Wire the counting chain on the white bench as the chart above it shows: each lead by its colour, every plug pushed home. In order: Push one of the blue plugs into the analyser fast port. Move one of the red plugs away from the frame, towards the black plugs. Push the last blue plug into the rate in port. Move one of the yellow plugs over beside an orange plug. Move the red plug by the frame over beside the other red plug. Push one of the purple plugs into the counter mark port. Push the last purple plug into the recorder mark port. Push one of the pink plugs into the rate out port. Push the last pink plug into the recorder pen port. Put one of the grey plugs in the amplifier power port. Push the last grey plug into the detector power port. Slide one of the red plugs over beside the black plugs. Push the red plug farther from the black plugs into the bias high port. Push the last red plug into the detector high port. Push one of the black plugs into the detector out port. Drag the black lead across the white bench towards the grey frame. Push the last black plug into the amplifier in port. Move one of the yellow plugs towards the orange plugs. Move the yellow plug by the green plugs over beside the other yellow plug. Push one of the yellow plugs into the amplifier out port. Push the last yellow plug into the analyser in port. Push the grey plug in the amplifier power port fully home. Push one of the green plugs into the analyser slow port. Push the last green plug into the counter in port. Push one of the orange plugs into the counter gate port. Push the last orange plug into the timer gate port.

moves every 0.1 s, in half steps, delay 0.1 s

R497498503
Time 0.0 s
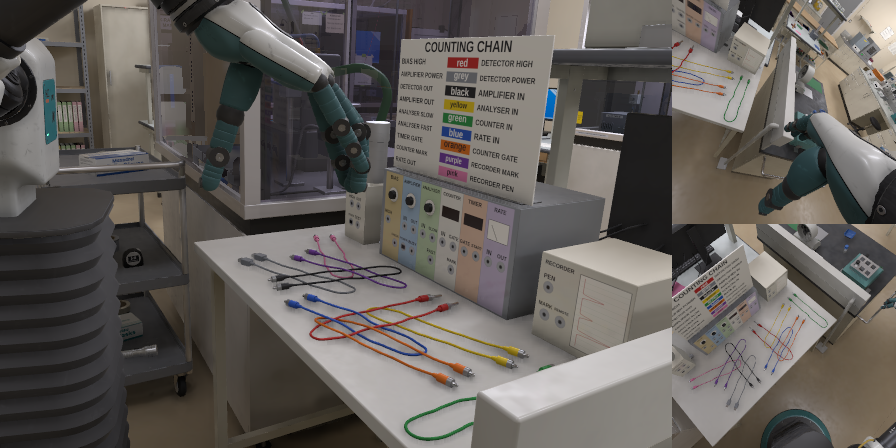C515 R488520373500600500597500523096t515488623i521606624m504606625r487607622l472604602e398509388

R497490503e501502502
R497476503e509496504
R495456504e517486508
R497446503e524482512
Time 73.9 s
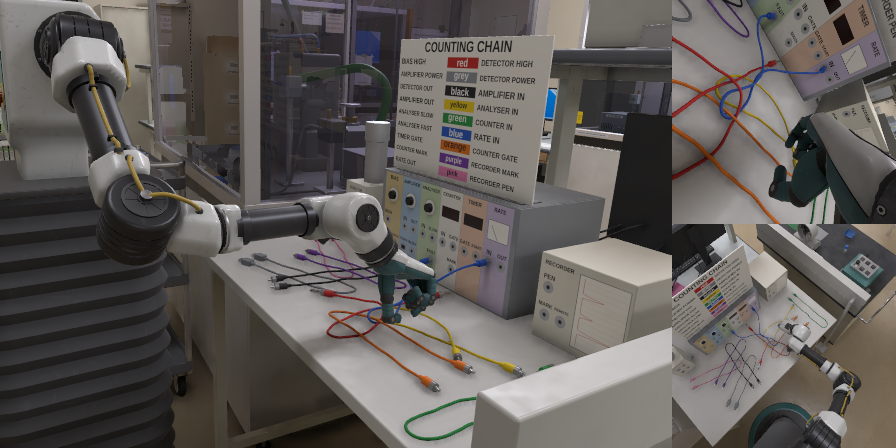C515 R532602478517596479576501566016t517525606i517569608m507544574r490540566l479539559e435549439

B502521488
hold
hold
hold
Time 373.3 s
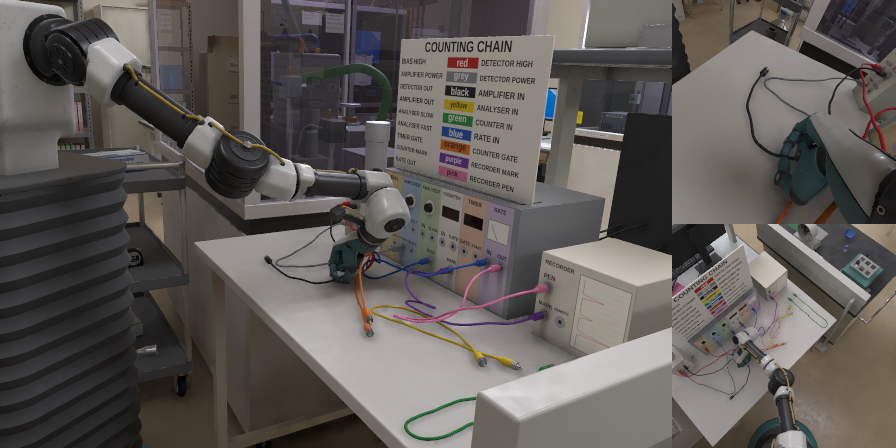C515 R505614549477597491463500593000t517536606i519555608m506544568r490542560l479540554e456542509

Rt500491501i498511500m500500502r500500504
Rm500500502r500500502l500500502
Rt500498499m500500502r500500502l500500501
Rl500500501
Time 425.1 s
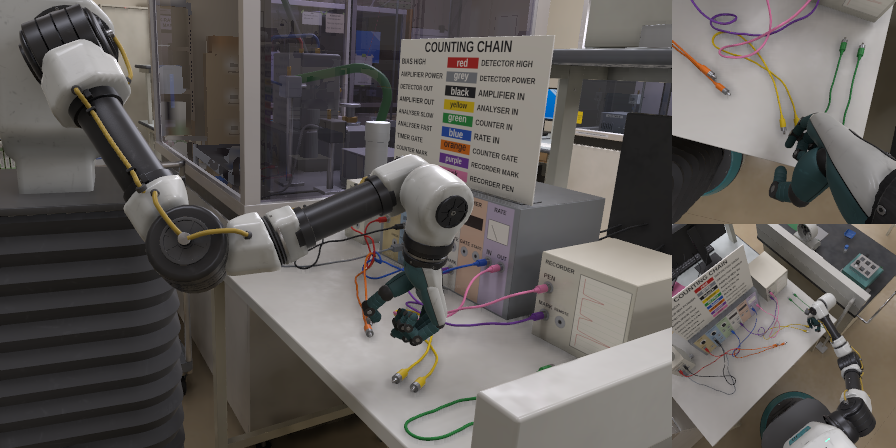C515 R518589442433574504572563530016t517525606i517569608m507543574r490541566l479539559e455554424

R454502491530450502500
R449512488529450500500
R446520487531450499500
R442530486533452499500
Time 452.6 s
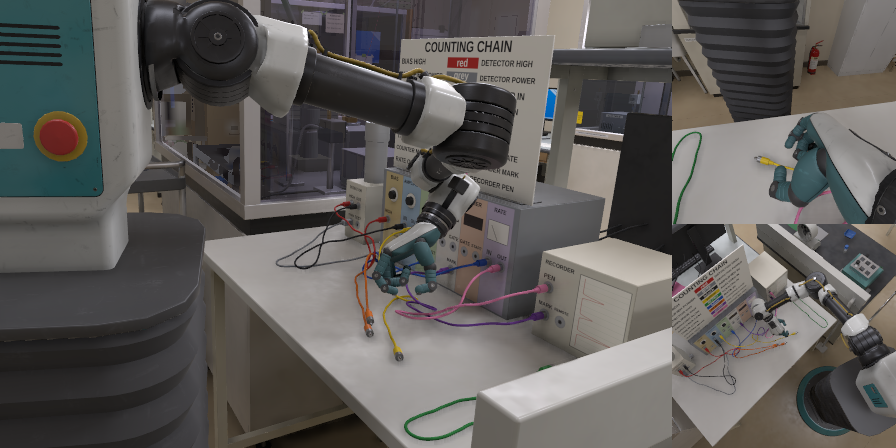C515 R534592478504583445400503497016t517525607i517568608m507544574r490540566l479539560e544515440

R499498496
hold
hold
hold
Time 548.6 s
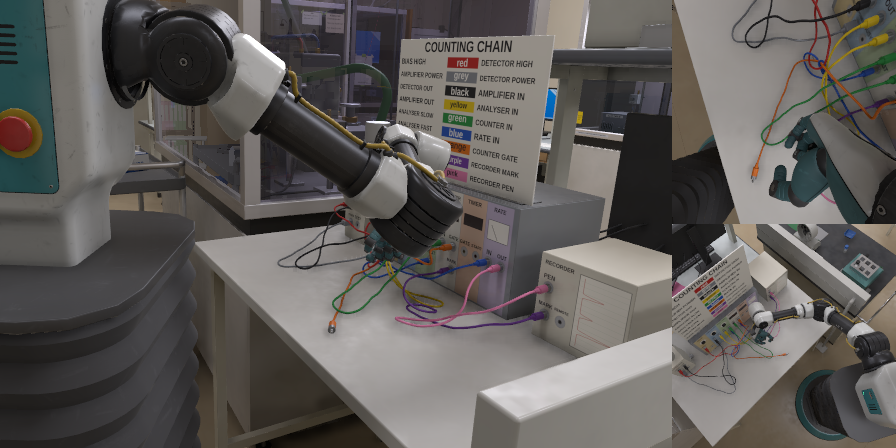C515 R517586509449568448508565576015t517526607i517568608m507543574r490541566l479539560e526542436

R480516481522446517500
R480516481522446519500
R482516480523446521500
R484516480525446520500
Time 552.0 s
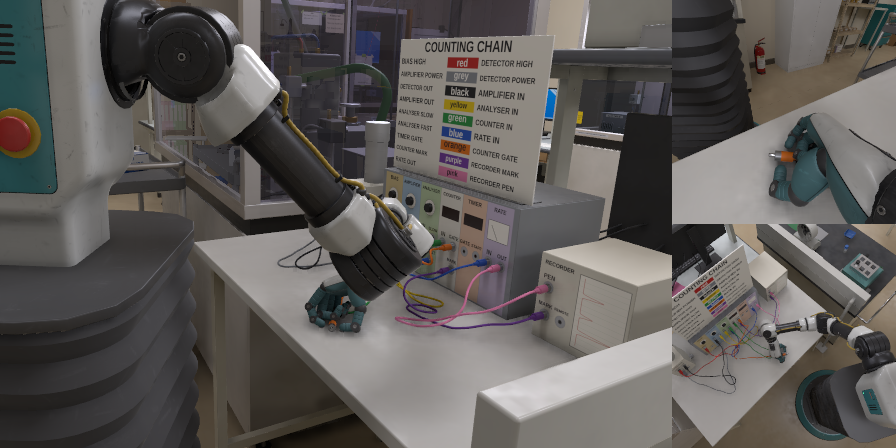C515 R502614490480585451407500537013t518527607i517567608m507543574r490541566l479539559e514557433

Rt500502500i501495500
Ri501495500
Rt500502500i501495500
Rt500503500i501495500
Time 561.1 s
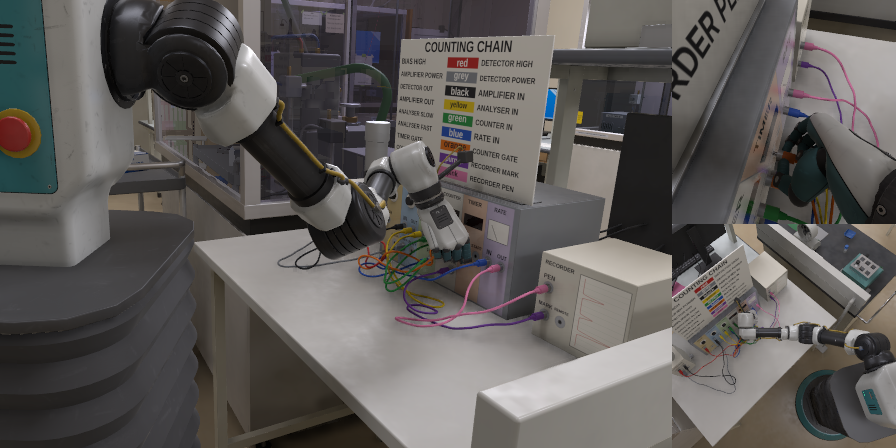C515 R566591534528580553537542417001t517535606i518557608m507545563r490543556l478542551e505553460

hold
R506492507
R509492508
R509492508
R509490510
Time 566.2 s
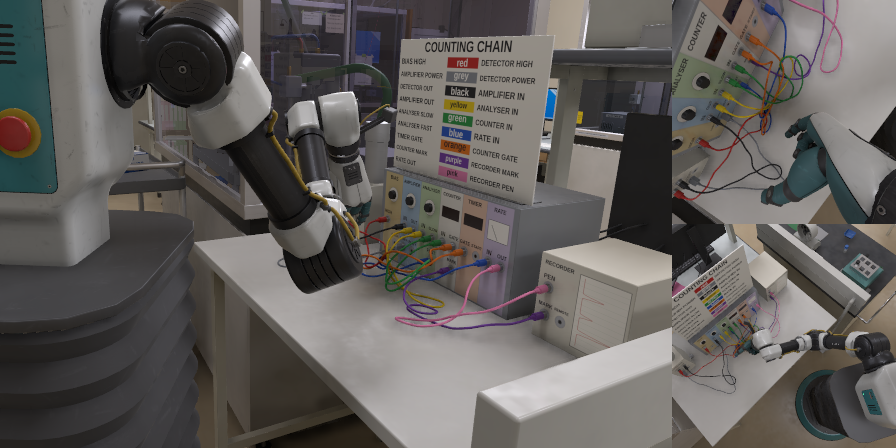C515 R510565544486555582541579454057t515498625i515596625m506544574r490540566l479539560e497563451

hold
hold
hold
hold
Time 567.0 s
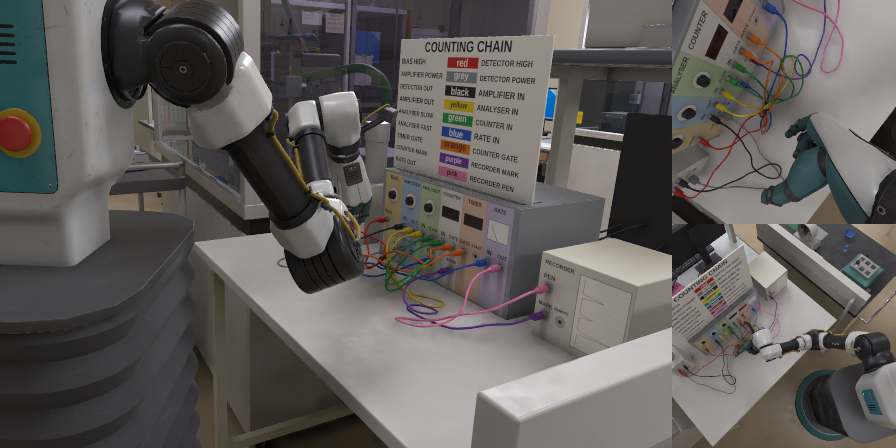C515 R510565544485555582541579454057t515498625i515596625m506544574r490540566l479539560e497563450

hold
hold
hold
hold
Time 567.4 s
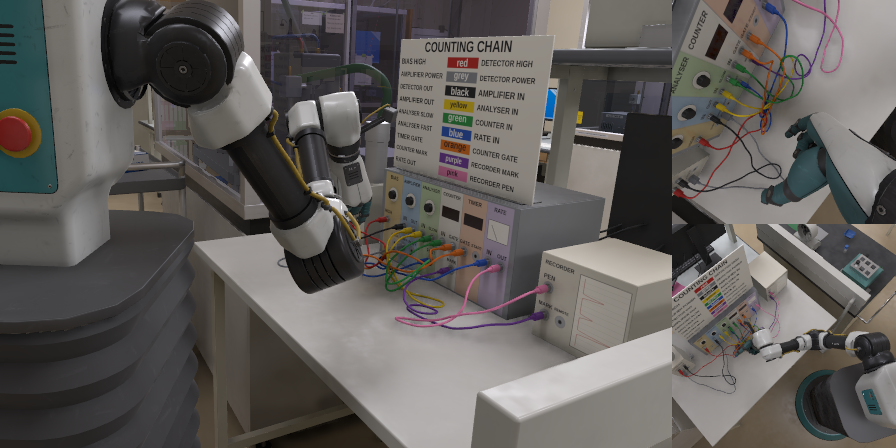C515 R510565544485555582541579454057t515498625i515596625m506544574r490540566l479539560e497563450

done
